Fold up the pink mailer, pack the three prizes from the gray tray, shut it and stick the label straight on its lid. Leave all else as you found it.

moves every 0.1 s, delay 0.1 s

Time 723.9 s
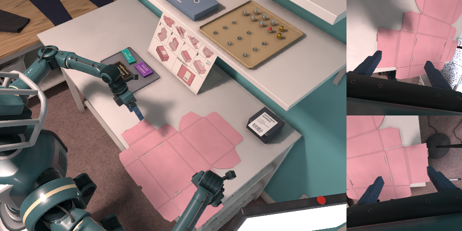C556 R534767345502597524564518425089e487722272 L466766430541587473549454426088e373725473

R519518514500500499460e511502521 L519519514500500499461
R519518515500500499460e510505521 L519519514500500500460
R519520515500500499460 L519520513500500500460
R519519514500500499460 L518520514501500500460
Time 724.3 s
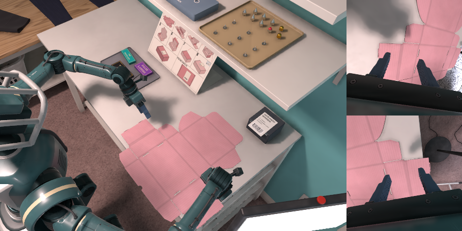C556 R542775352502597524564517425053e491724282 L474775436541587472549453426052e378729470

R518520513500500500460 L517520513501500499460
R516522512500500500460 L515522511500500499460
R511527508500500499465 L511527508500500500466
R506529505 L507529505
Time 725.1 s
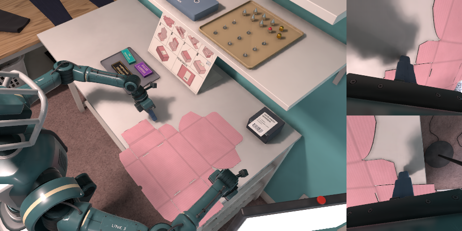C556 R550793358503597524564517425000e494731292 L481793442541587473548454426000e384739466

R500503500 L500503500
hold
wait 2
R500502500 L500503500
R500503500 L500504500
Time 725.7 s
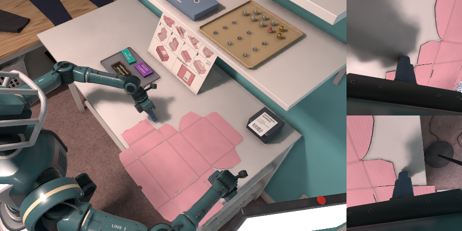C556 R550794358503597524564517425000e494732293 L481794442542587473548454426000e384739466

R500503500 L500505500
hold
hold
R494503497 L494503496
R487502495 L487502493
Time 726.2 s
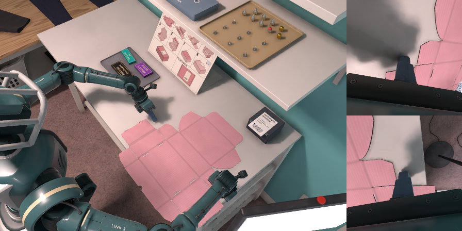C556 R549794358504597525564517425000e493731291 L481794442542587473548453426000e383739466

R477502500 L476502497e480496511
R470502508e497497488 L470502506
R469502514e498495492 L469502514
R471503516e500498498 L471502516
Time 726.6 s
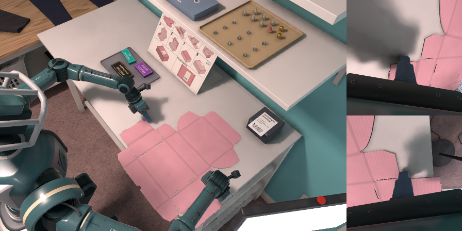C556 R540794359504597525564516425000e492730286 L471794442542587473548454426000e373738471

R472503517 L472502516
R471503517 L472502516
R471504516 L472502516
R471504517 L472502516
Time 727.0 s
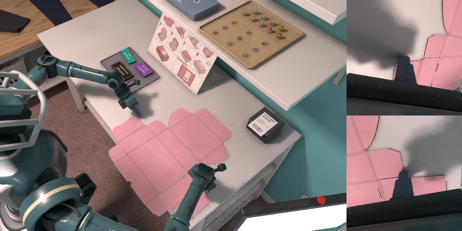C556 R528794366504597525564516425000e492730286 L459794449542587473548453426000e360737475

R470505517 L472502516
R472505516 L474502516
R478505513 L480502512
R486505509 L488502508
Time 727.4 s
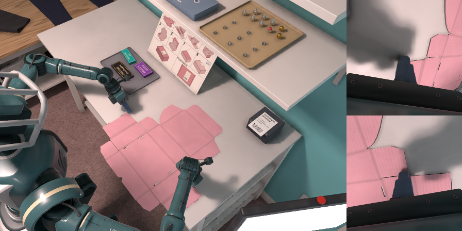C556 R517794372504597524564516425000e492731287 L447794456542587473548453426000e349736476

R491504505 L494502504
R494504503 L496502502
hold
R498504502
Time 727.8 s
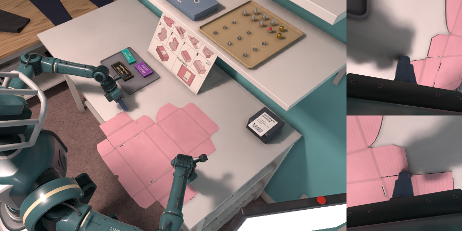C556 R514794374504597524564516425000e492731288 L445794457542587473548454426000e347736476

hold
hold
R501487503 L503485502
R503473505 L504470504e503487502
R504476504 L504475503e502488502
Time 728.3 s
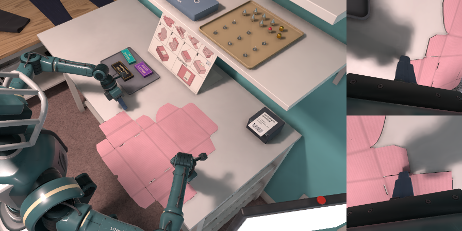C556 R514788375503597524564517425000e493729288 L445788458541587473549454426000e347733476

hold
hold
hold
hold
hold
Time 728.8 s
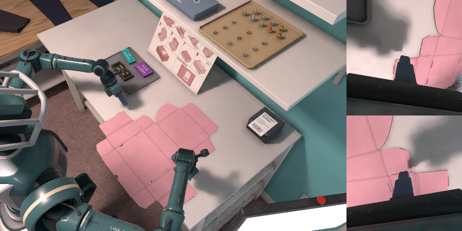C556 R514786375503597524564517425000e493729289 L446786458542587473548454426000e348732476

L501500499
hold
hold
hold
B500497500
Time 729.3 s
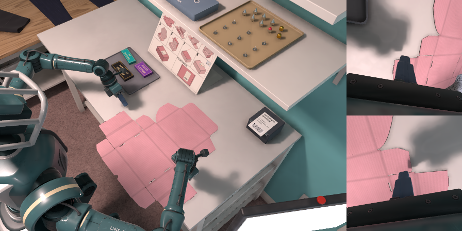C556 R514786375503597524564517425000e493729289 L446786458542587473548454426000e348732476

B502491500
B504483500
B505479500
B504481499
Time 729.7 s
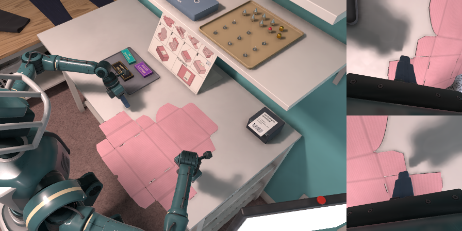C556 R519786371503597524564517425000e498729285 L451786454542587473548454426000e353732472

B502488499
hold
hold
hold
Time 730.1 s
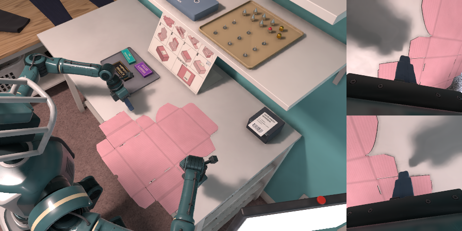C556 R522786369503597524564517425000e500729282 L453786452541587473548454426000e355732470

hold
hold
R478500503498500500520 L503499501493497501500
R456500506495500501540 L506498501487493503500
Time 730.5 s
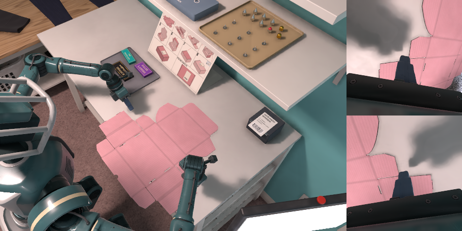C556 R518786369503597523564516425000e500729282 L454785452541586470550451428000e356733470

R448500508494500501540 L506498501484492503500
R448501508494500501540 L507498502484492503500
R448501507494501501540 L507498502484492503500
R448501507494501501540 L507498501484492503500
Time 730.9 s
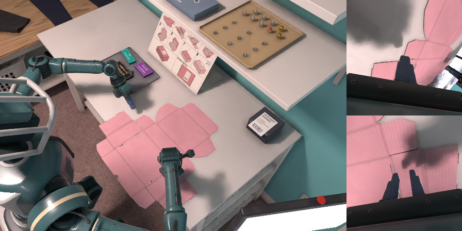C556 R495786372502599514563510423034e502730289 L457784453542579455560439449000e359735470

R448501508494500501540e505499529 L507498502484492503500
R449501508494500501540e504500533 L507498502485492503500
R449500507493500501540 L507498502485492503500
R449503506494500501540 L508497502484492503500
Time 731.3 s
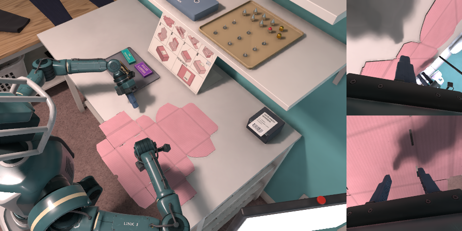C556 R472787375501600505563503423070e503731304 L460783454545568443568432472000e362739469

R454513499496500501540 L508498502484492503500
R463523493497500501500 L508498503484492503500
R479522493 L507497502485492503500
R493516498 L508497503485492503500
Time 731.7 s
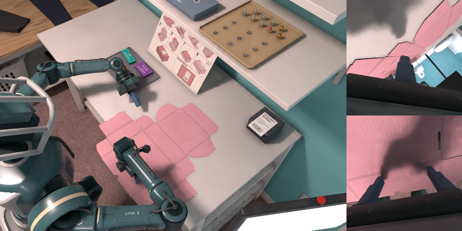C556 R456794373501600500563500422106e501737313 L463782455550555433573432498000e365742467

R500512500 L508497503484492503500
R502510501 L508498503484492503500
R502508501 L508497503484492503500
R502506501 L508497503484492503500
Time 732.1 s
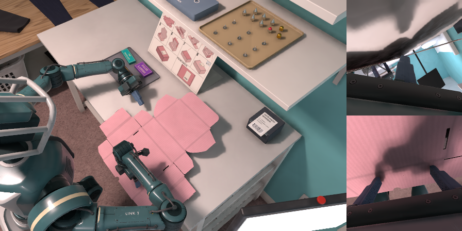C556 R456798374500600500563500422110e501739313 L467781456556540428575438523000e368746465

R501504500 L508497504485492503500
L508497504485492503500
L508497504484492503500e503515492
L509497504484492503500e503518490
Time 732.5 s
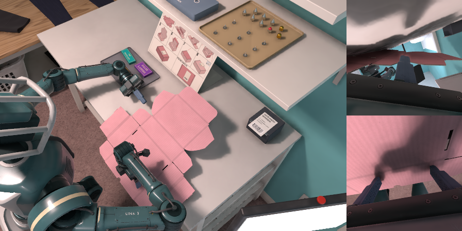C556 R457799374500600500563500422110e501739313 L470779458563525427573449546000e370751463

L509497505484491503500e503516492
L510497502486492502500e503515491
L519502490492495501500e511516488
L529507476e520514486
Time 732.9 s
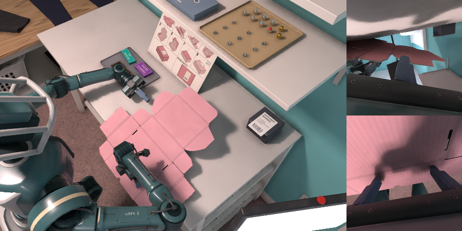C556 R457799374500600500563500422110e501739313 L476779458570513430569462562000e373758459

L534508469499500500500e524509486
R500500500 L531507471
R500496500 L519504482
R500492501
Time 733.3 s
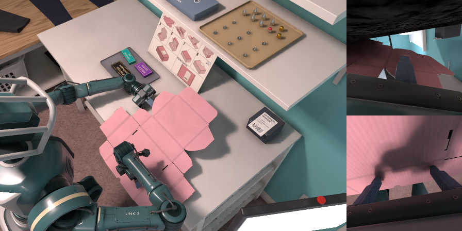C556 R456799374500600500563500422110e501739313 L488782446570513430569463562000e382761453

R508483507501500498500
R516477513503500496500e504483502
R521482517507500492500 L500500500
R523490518509500489500
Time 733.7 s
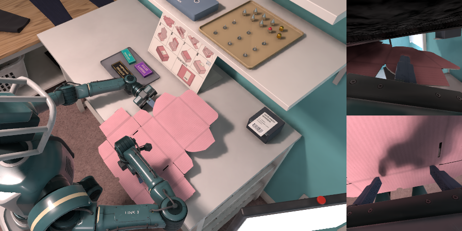C556 R462791379507600506563500422110e502734313 L488782446570513430569463562000e382761453

R523494518510500487500
R524495519510500487500
R524494519510500487500
R523496518511500487500
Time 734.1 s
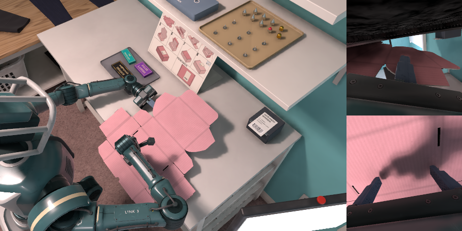C556 R473788387525595520563500422110e502732314 L488782446570513430569463562000e382761453

R517505514511500487500
R510514508511500486500e498510501
R504515504511500485500e498512502
R501514500511500486500e497514501 L500500500501500500500
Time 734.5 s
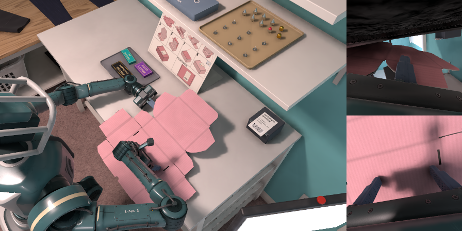C556 R478791391544582537563501422109e501735314 L488782446570513430569463562000e382761453

R500513499508500489500 L501499500503501497500
R500512499504500493500 L502498500505503494500
R499511499503500495500 L502497500506503492500
R499510498503499494500 L501497499507503492500
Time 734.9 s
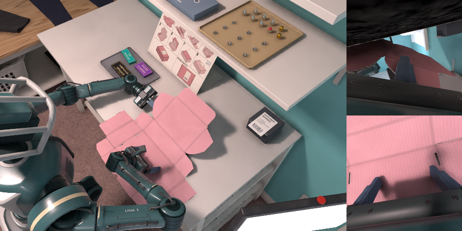C556 R478793391556569546563501422109e500740315 L488782446569513429568453557000e384761453

R499510498504499492500 L495497494508504491500
R500510497506500491500 L490495488509506489500
R499510497506500491500 L488495486509506488500
R499510497505500492500e495510507 L488495485509506488500
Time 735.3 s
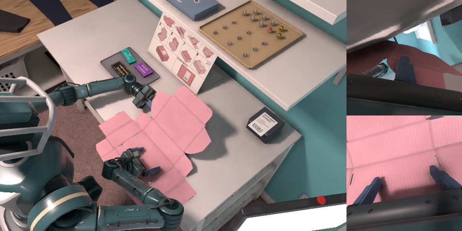C556 R478792392565554554564501423110e499745316 L485779443566512426562436545000e380763453

R499510497502501496500 L488497486510506488500
L489498486510506487500
L490499487509507487500
L491498488509506488500
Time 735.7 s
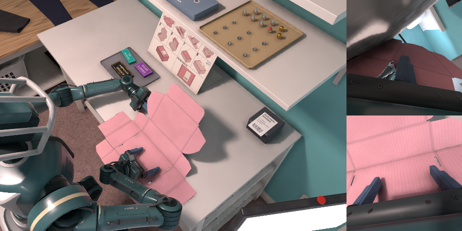C556 R477792391568548556563501423110e498745317 L480778437562511422551419530000e376765453

L491497489509506488500e494500502
L491497490509506488500
L491498490510506487500
L489499489511507486500
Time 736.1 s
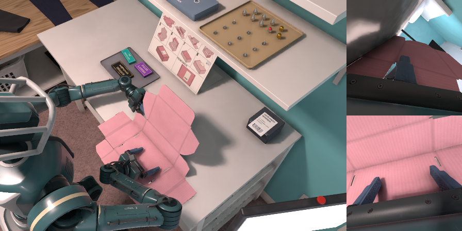C556 R477792391568548556563501423110e498745317 L477775434559510420535407514000e373765454

L489499489510507485500
L489500490510506485500
L488502489510506485500
L486505488510506487500
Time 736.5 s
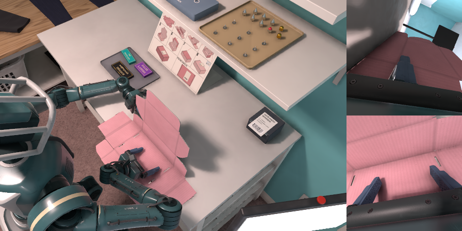C556 R477792391568548556563501422110e498745317 L472775429554511416513401496000e370768453

L487507489510505495500
L488508490510504503500
L488507491511504506500
L488509491512504507500
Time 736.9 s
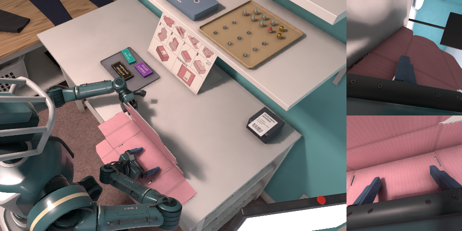C556 R477792391568548556563501422110e498745317 L466777425549523416511403479000e366766455

L489510492511504507500e495487510
L490510493511503507500
L492510495509502506500
L493509496506501504500
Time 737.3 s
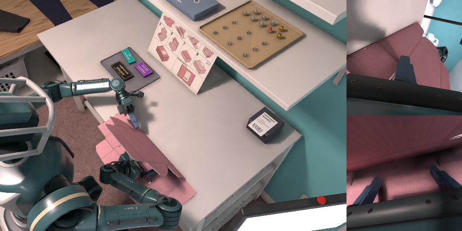C556 R477792391568548556563501422110e498745317 L462780421542540419518409464000e364762458

L496506499503500502500
hold
L499502501
hold
L500502502501500501500
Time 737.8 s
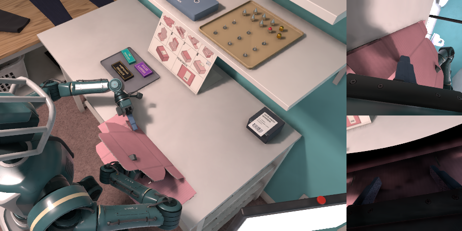C556 R477792391568548556563501422110e498745317 L461781420542543420519410461000e363761459

L503501508503497503500
L507501515504493505500
L509500519504491505500
L508501520505490504500
